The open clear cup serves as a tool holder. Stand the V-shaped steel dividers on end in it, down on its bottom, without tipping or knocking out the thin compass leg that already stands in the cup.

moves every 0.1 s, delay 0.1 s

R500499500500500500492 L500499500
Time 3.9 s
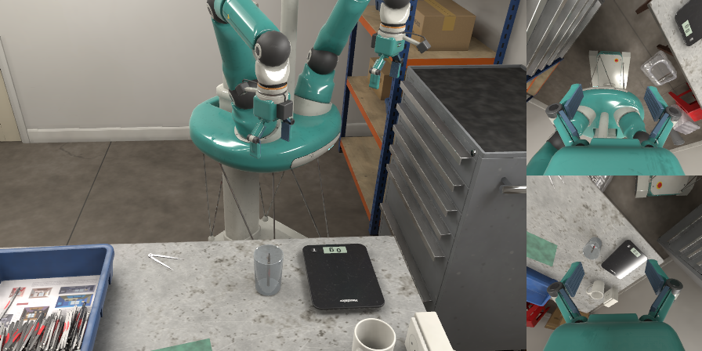C533 R505637494500600500567500574096e477572560 L583625564500600500433500425096e575574635

R497500500501503499500
R492502500502507498483
R487505501504511498500
R483507501506515497484
R482509500507517496500
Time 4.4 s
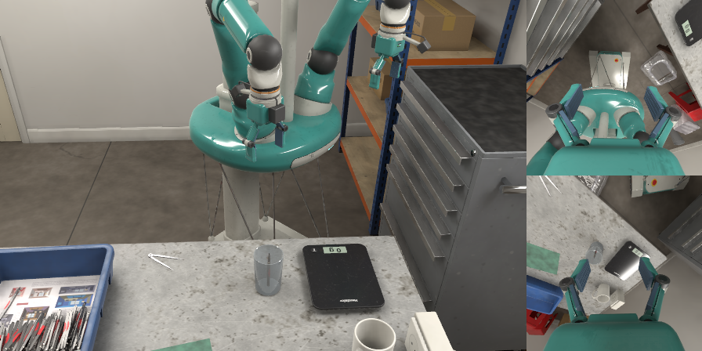C533 R501639494503600504575495565077e476573559 L583625564500600500433500425096e575574635

R481510500507518496488
R480510500506518497500
R480510500506517497488
R480510500507517497500
R480511500507517497488
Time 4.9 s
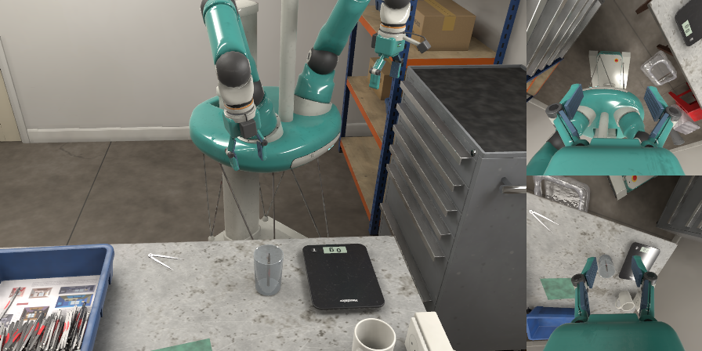C533 R491645494513598514592483536053e473575556 L583625564500600500433500425096e575574635

R479511500506517497500
R479511500506517497488
R479512500507517497500
R480513500507517497489
R480513499507518497500
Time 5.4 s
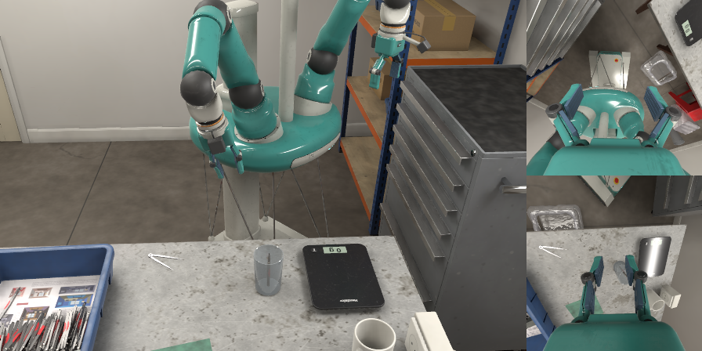C533 R480652494525595521597474502035e469579552 L583625564500600500433500425096e575574635

R479513499507518497500
R479513500506517497500
R479513500506517496500
R479513500506517496500
R479515499506517496500
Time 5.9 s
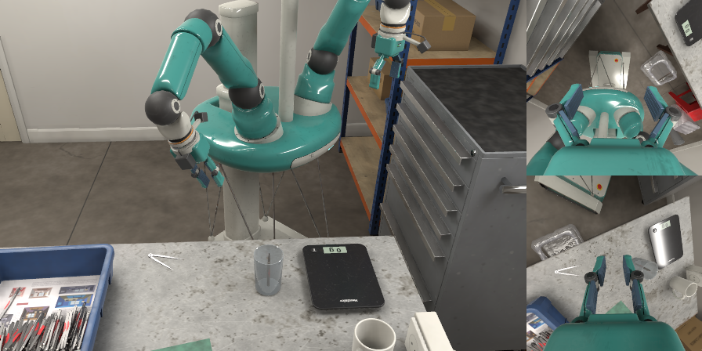C533 R468660493538590522589470467029e463584547 L583625564500600500433500425096e575574635

R479515499506517496500
R478515499507517496500
R478515500507517496500
R479516499506517496500
R479516499505517495500
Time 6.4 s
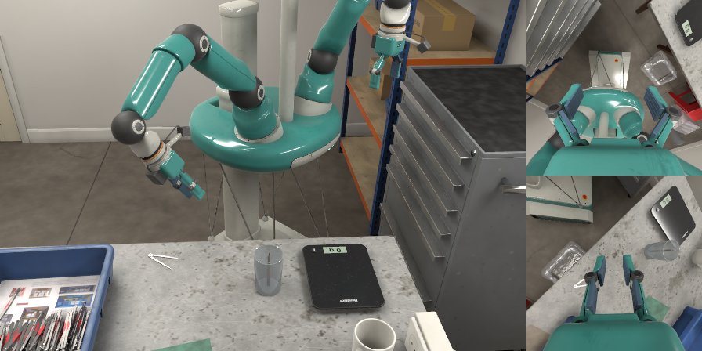C533 R457668493552584518571469437029e455592543 L583625564500600500433500425096e575574635

R479516499505517495500
R479516499506517495500
R480517499506517494500
R480517499506517494500
R480517499505517494500
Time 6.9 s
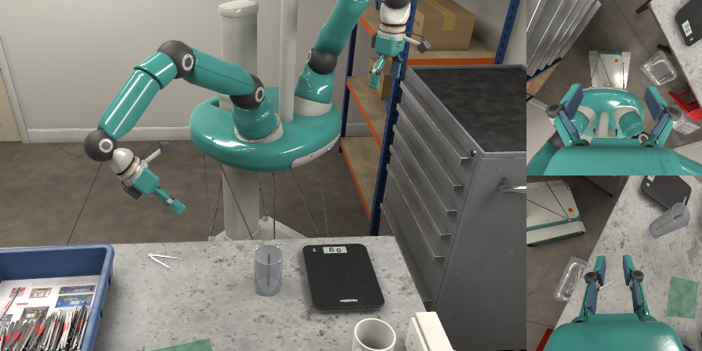C533 R446678492565576508544471415029e446601541 L583625564500600500433500425096e575574635

R481518499505517494500
R481518499505517493500
R482518498505516492500
R483518498505516492500
R484518499505516492500
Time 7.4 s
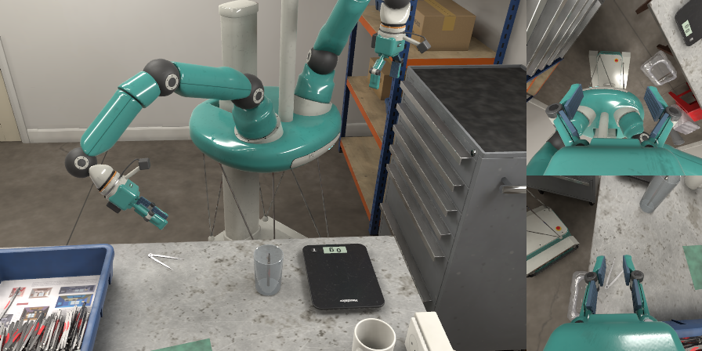C533 R435688491574566493512477403029e436613541 L583625564500600500433500425096e575574635

R485517499505516491500
R487517499505516490500
R489517499505515490500
R490516499505514490500
R492515499505514489500
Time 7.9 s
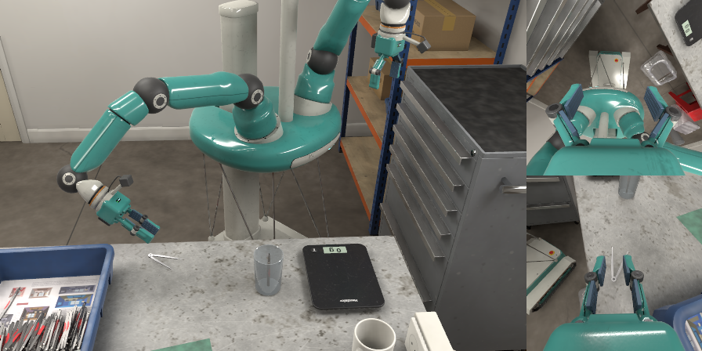C533 R428698491581554477480488403029e428626543 L583625564500600500433500425096e575574635

R495513499505513489500
R498510500504510491500
R499506500502507494500
R500503500501504497500
R500501500501502498500
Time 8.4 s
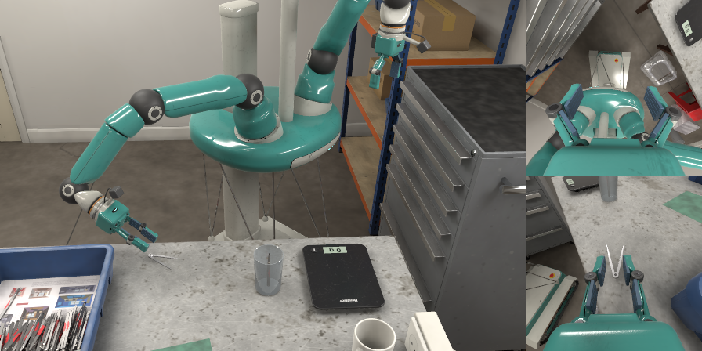C533 R426704490583543464461499408029e424635545 L583625564500600500433500425096e575574635

R500500500
hold
hold
hold
hold
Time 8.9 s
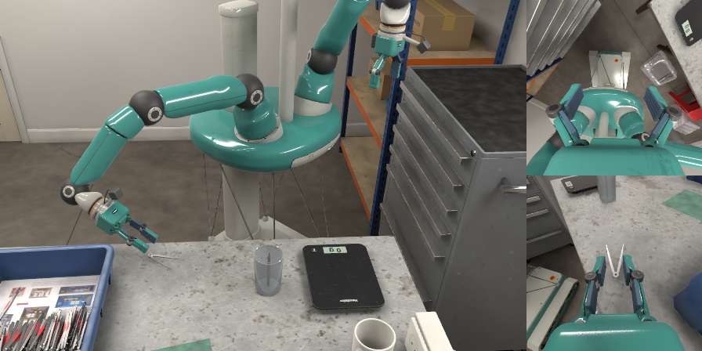C533 R426705490583542464460500408029e423636545 L583625564500600500433500425096e575574635

R500498500
hold
hold
R500500500
R499506500
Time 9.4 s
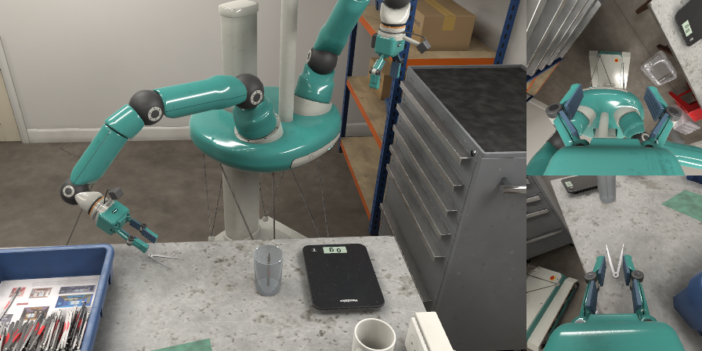C533 R426704490583542464460500408029e423636545 L583625564500600500433500425096e575574635

R498513500
R499515500
R500513500
R500509499
R500506500500499501500
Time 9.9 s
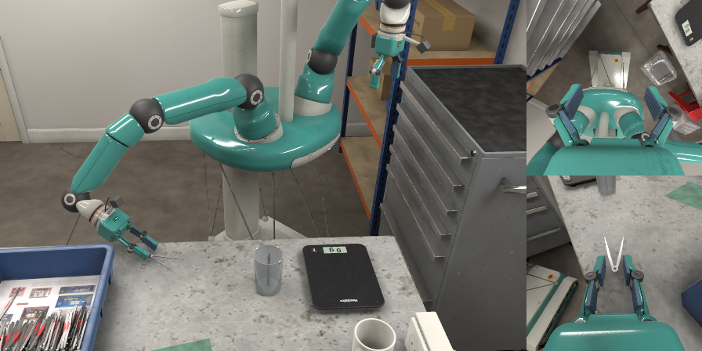C533 R426711490583542464460500408029e423642545 L583625564500600500433500425096e575574635

R499502500
R500500500500500500500
hold
R500500500500500500490
R500500500500500500490
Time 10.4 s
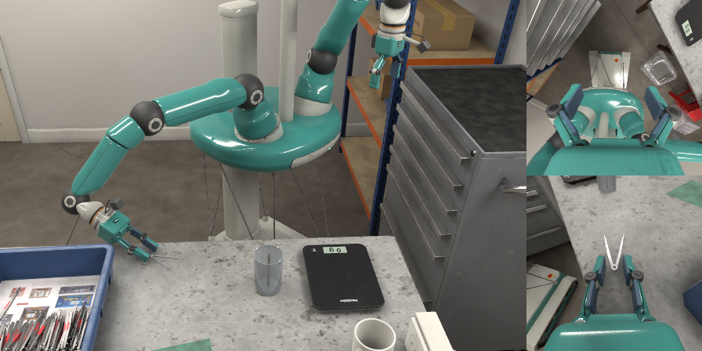C533 R426712490583542464461500408029e423644545 L583625564500600500433500425096e575574635

R500500500500500500490
R500500500500500500476
hold
hold
hold
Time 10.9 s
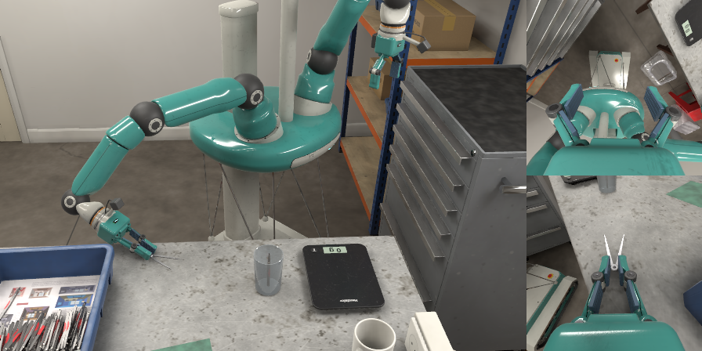C533 R426712490584542465461500408012e423644545 L583625564500600500433500425096e575574635

hold
hold
hold
R501491500501499504500
R503481499502498509500
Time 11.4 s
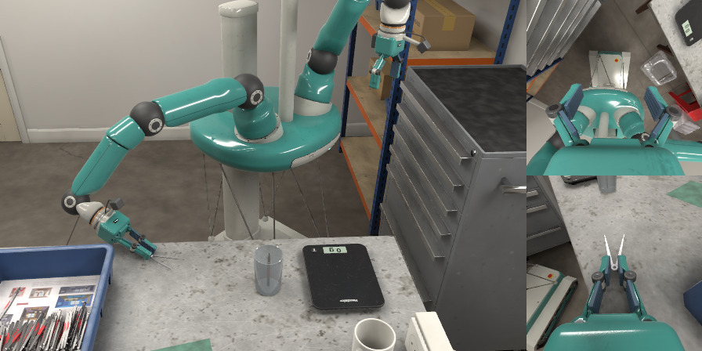C533 R426712490583542465461500408012e423644545 L583625564500600500433500425096e575574635

R509469497503497514500
R515463496504496517500 L500499501
R521460493504496518500
R525461491505496518500
R530462490505496518500
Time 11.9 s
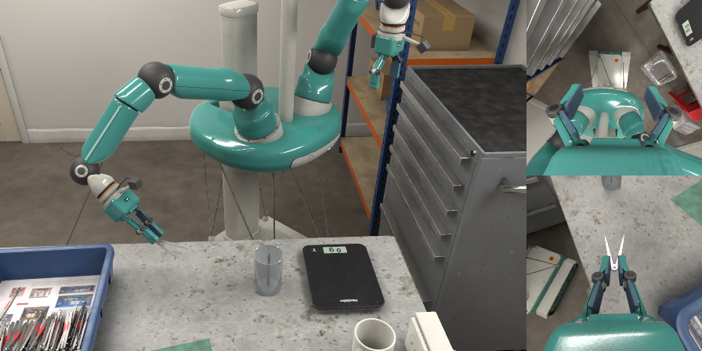C533 R434695487570566473467495406012e432616543 L583625564500600500433500425096e575574635

R534463488504496518500
R538465487504496518500
R540468486504496518500
R542470485504496518500
R543472485504496517500
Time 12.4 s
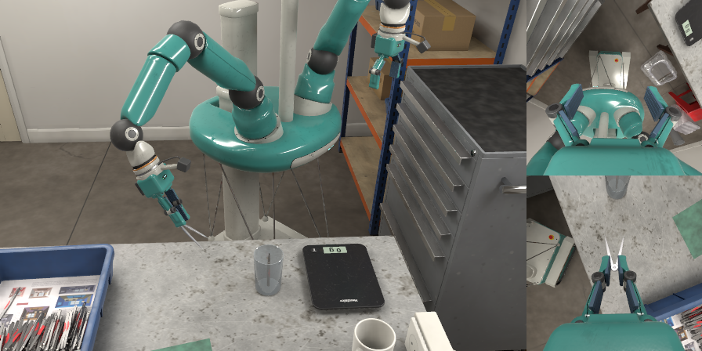C533 R453677480544588483476493403012e452591546 L583625564500600500433500425096e575574635

R544474485505496517500
R545477484504497518500
R545481484504497518500
R545483484504496518500
R544487485504496518500
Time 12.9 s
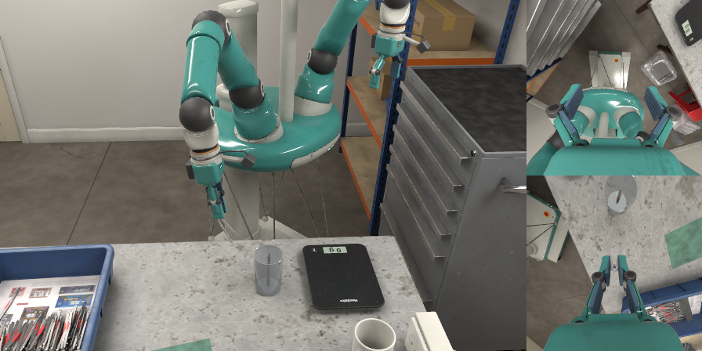C533 R478665472513599493485495401012e468584545 L583625564500600500433500425096e575574635

R542491485504497518500
R539495486504497518500
R536499487504496518500
R529502491504497515500
R521504494503498512500
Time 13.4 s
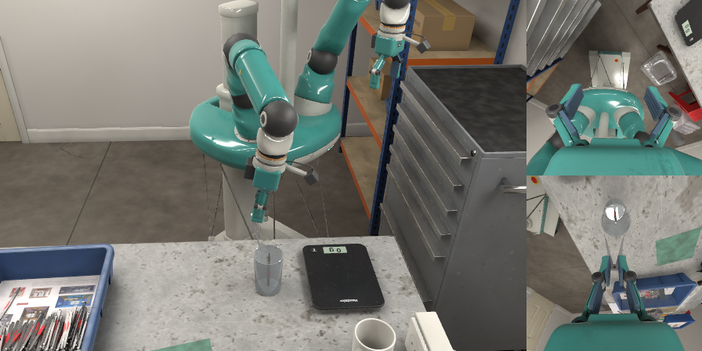C533 R500662464480598501493499400012e488594533 L583625564500600500433500425096e575574635

R511503496501498508500
R505501498501499504500
R501500500
hold
hold
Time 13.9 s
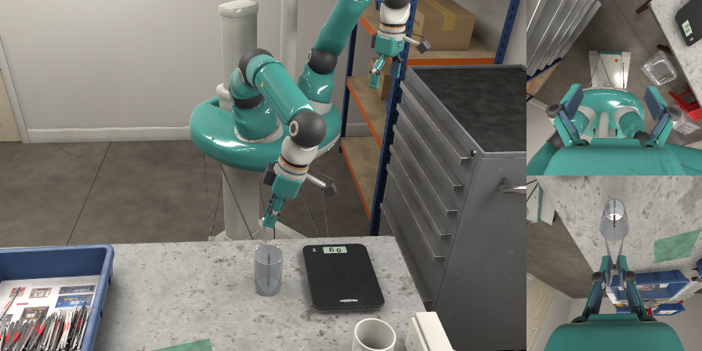C533 R504663462470595503495501400012e497602528 L583625564500600500433500425096e575574635

hold
R500506500500499501500
R499515500
R498525500
R498530500
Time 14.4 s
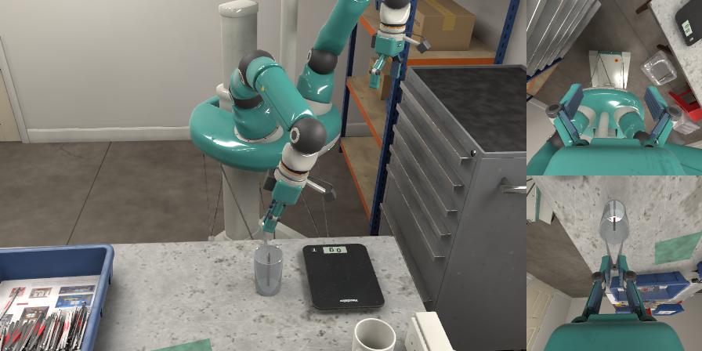C533 R504668462469595503496501400012e497602527 L583625564500600500433500425096e575574635

R497533501
R497533501
R498529500
R499524500
R500519500
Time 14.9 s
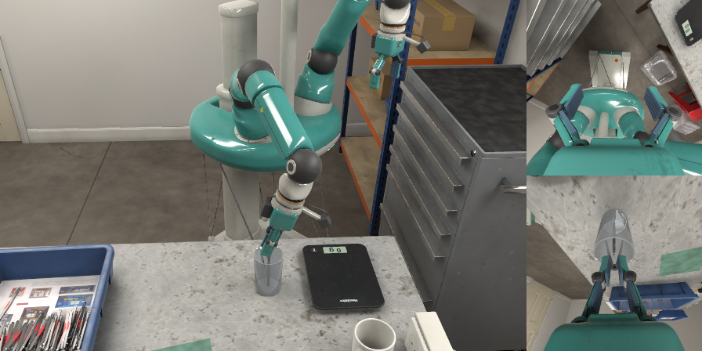C533 R503686462469595503496502400012e496607525 L583625564500600500433500425096e575574635

R500514500
R500509501
R500505501
hold
R499499500
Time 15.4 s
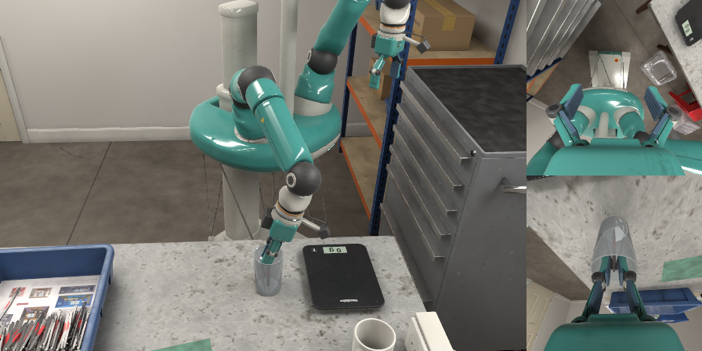C533 R503692462469595503496501400012e496610523 L583625564500600500433500425096e575574635

R499499500
hold
hold
hold
R500498501499500500510
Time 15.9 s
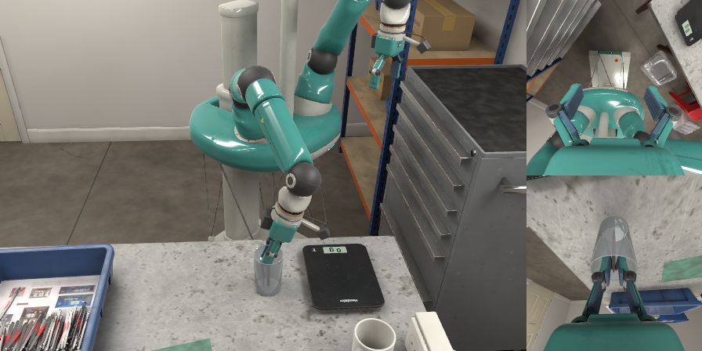C533 R503692462469595503496501400012e496611523 L583625564500600500433500425096e575574635

R500498501499500500505
hold
R500499500
R500497500
R499492500
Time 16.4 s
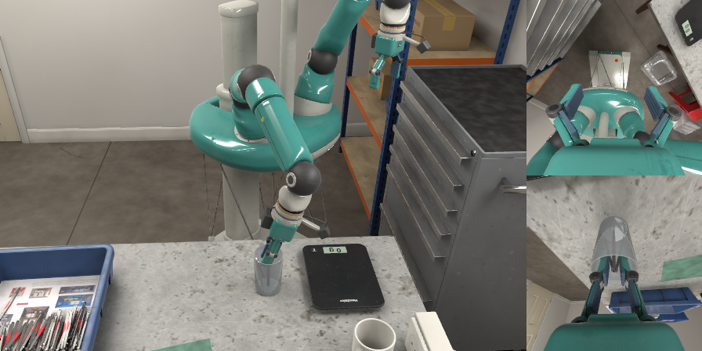C533 R503692462469595502496501400017e496610523 L583625564500600500433500425096e575574635

R500482500
R500471501
R503461501
R507454500
R511454500501500500540
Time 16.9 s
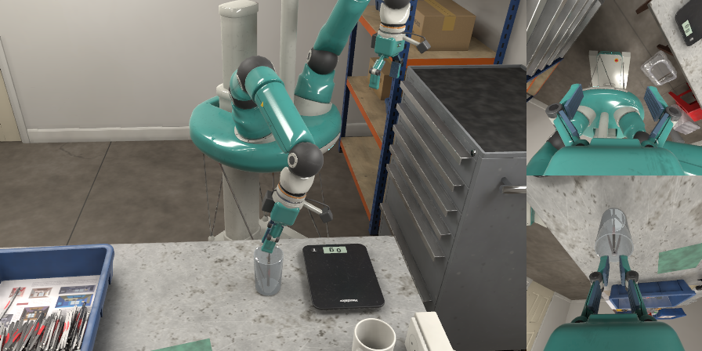C533 R504678462469595502496500400017e496605526 L583625564500600500433500425096e575574635

R516458500501500500540
R518467500500500500540
R517477500500500500540
R511487500500500500540
R504495500500500500540
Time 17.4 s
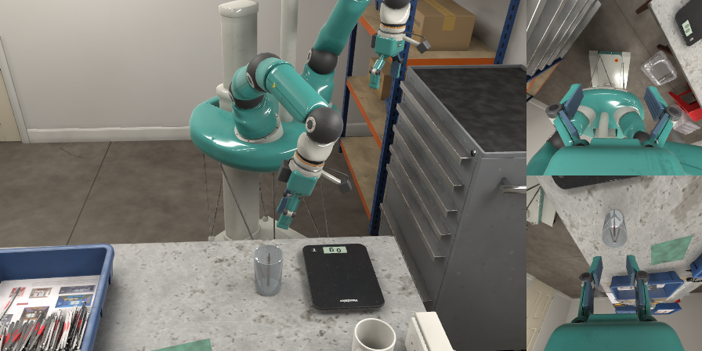C533 R513661462470595502496501400047e502604527 L583625564500600500433500425096e575574635

R500499500500500500540
R500499500500500500529
hold
hold
R499499501
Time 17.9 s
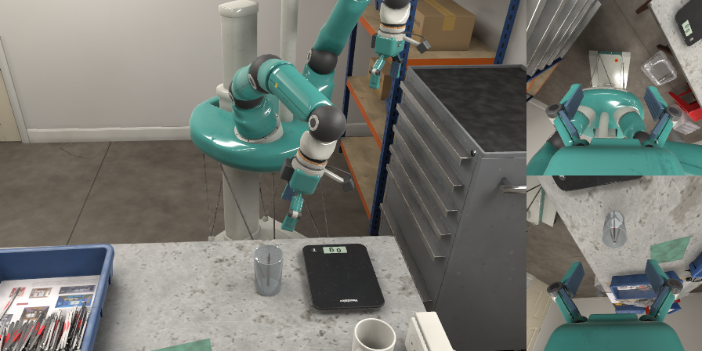C533 R513660462469595502496501400096e503605527 L583625564500600500433500425096e575574635

hold
hold
hold
hold
hold
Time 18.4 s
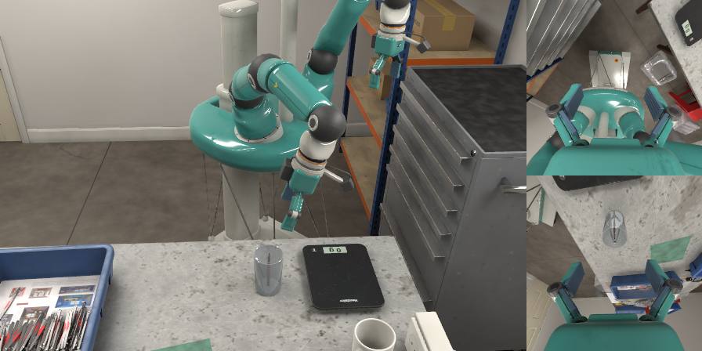C533 R513660462469595502496501400096e503605527 L583625564500600500433500425096e575574635

hold
hold
hold
hold
hold
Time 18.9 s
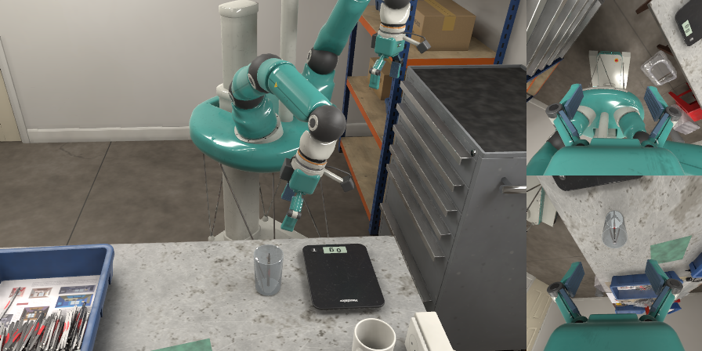C533 R513660462469595502496501400096e503605527 L583625564500600500433500425096e575574635

done
